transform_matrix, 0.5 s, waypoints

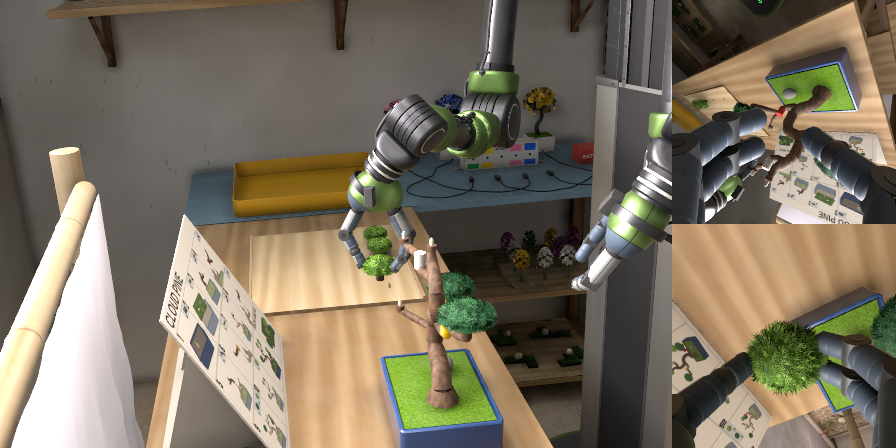R 497 -1 206, 5 8 -100, -74 67 2, 43, tips 0 -29 144, 12 30 147, -12 31 147. L 398 382 305, 3 -64 -77, 79 48 -38, 26, tips 0 22 145, 12 -21 147, -12 -21 146. Base. Camera 1070 1118 734, -38 -86 -34, -90 43 -6
right matrix: -0.671 -0.740 0.047 0.497 -0.736 0.672 0.080 -0.001 -0.091 0.019 -0.996 0.206; gripper: 0.043; thumb: 0.000 -0.029 0.144; index: 0.012 0.030 0.147; middle: -0.012 0.031 0.147
left matrix: -0.611 0.791 0.026 0.398 0.598 0.483 -0.640 0.382 -0.519 -0.376 -0.768 0.305; gripper: 0.026; thumb: 0.000 0.022 0.145; index: 0.012 -0.021 0.147; middle: -0.012 -0.021 0.146
base: 0.000 0.000 0.000

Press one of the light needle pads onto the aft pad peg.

right matrix: -0.502 -0.864 0.045 0.510 -0.860 0.504 0.084 0.047 -0.095 0.004 -0.995 0.222; gripper: 0.028; thumb: 0.000 0.001 0.132; index: 0.012 0.004 0.138; middle: -0.012 0.004 0.138
left matrix: -0.611 0.791 0.026 0.398 0.597 0.483 -0.640 0.382 -0.519 -0.376 -0.768 0.305; gripper: 0.025; thumb: 0.000 0.022 0.146
